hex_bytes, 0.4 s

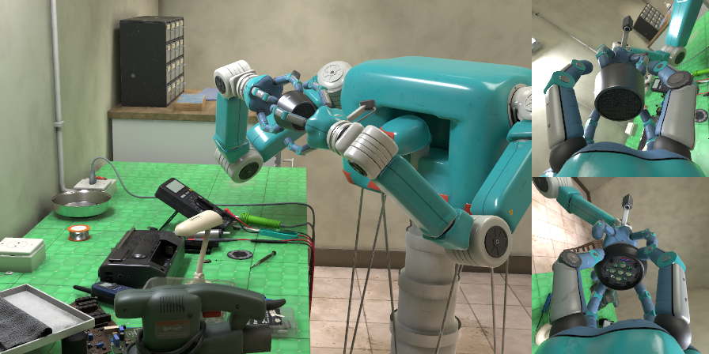R 49 223 1409, 53 15 -84, -74 -41 -54, 63, tips 0 -36 123, 38 0 123, 0 40 123, -39 0 123. L 68 230 1378, -53 -15 84, 80 24 55, 96, tips 0 54 123, 55 0 123, 0 -55 123, -55 0 123. Camera 572, 1 25 97, 100 -2 0

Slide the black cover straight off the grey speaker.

8008008008008008009EA8008008008008008008008008008008008008058028008008008006CC8007A88017438008008008B38008C1800800
